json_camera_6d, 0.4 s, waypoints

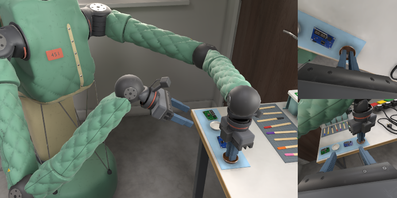R 122 54 891, 87 40 29, 2 55 -84, 70. L 262 179 883, 0 83 55, 32 52 -79, 9. Camera 658, 0 -84 -55
{"right": {"position": [0.122, 0.054, 0.891], "rotation": [0.493, -0.734, -0.467, 0.024, 0.548, -0.836], "gripper": 0.070}, "left": {"position": [0.262, 0.179, 0.883], "rotation": [0.949, -0.175, 0.264, 0.317, 0.524, -0.791], "gripper": 0.009}}

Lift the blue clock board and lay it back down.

{"right": {"position": [0.140, 0.060, 0.895], "rotation": [0.493, -0.734, -0.467, 0.024, 0.548, -0.836], "gripper": 0.070}, "left": {"position": [0.262, 0.165, 0.874], "rotation": [0.951, -0.173, 0.255, 0.308, 0.521, -0.796], "gripper": 0.000}}
